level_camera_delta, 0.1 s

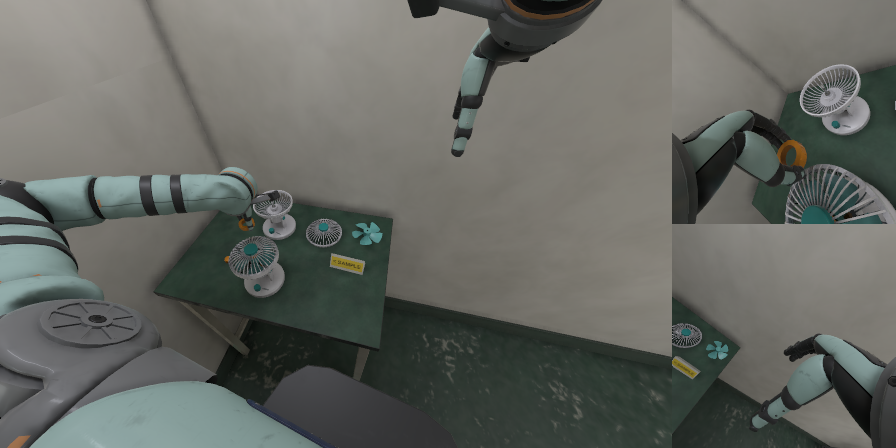R 151 133 279, 0 100 0, 38 0 93, 81, tips 13 -10 103, 18 89 104, 3 90 105. L -253 465 437, 0 100 -1, 60 -1 -80, 35, tips 12 -15 104, 18 -62 105, 3 -63 105. Base. Camera 665, -1 74 67, 100 2 0

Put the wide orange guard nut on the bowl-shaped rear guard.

R500500501 L511505551501517500486t502481496i499513497m500507498 B500500500
